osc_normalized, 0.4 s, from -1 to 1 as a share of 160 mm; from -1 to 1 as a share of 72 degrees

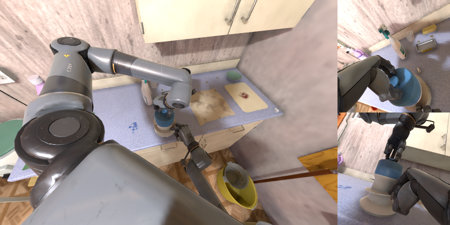R 392 166 62, 21 80 -57, 53 39 75, 0, tips 24 44 81, 24 48 124, 6 44 75, -13 40 67. L 406 234 179, 0 0 -100, -25 -97 0, 46, tips 17 -15 123, 26 -78 125, 6 -78 125, -13 -40 67. Base. Head 30 54. Camera 113 36 649, 51 29 -81, 50 -87 0

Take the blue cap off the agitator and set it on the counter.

[0.000, 0.000, 0.000, 0.000, 0.000, 0.000, 1.00, 0.000, 0.000, 0.000, 0.000, 0.000, 0.000, 0.000, 0.000, 0.000, 0.000, 0.000, 0.000, 0.001, 0.000, -0.023, 0.000, 0.000, 0.000, 0.04, 0.000, 0.000, 0.000, 0.000, 0.000, 0.000, 0.000, 0.000, 0.000, 0.000, 0.000, 0.000, 0.000, 0.000, 0.000, 0.000, 0.000]
